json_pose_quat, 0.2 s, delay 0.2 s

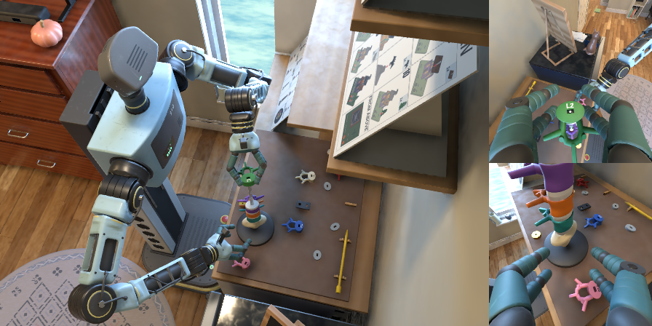R 337 -171 878, 38 66 -64, 87 -50 0, 58, tips 19 -37 131, 19 37 131, -19 37 131, -19 -37 131. L 375 -90 1163, 24 -72 -65, -95 -31 0, 31, tips 19 23 131, 19 -24 131, -19 -26 131, -19 26 131. Base. Camera 589 -631 2257, -19 47 -87, 97 24 -8
{"right": {"position": [0.337, -0.171, 0.878], "rotation": [0.210, -0.784, -0.455, -0.366], "gripper": 0.058, "thumb": [0.019, -0.037, 0.131], "index": [0.019, 0.037, 0.131], "middle": [-0.019, 0.037, 0.131], "ring": [-0.019, -0.037, 0.131]}, "left": {"position": [0.375, -0.090, 1.163], "rotation": [0.244, 0.734, -0.535, 0.339], "gripper": 0.031, "thumb": [0.019, 0.023, 0.131], "index": [0.019, -0.024, 0.131], "middle": [-0.019, -0.026, 0.131], "ring": [-0.019, 0.026, 0.131]}, "base": [0.000, 0.000, 0.000]}

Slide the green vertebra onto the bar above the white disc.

{"left": {"position": [0.375, -0.090, 1.154], "index": [0.019, -0.023, 0.131], "middle": [-0.019, 0.013, 0.112], "ring": [-0.019, -0.014, 0.112]}}
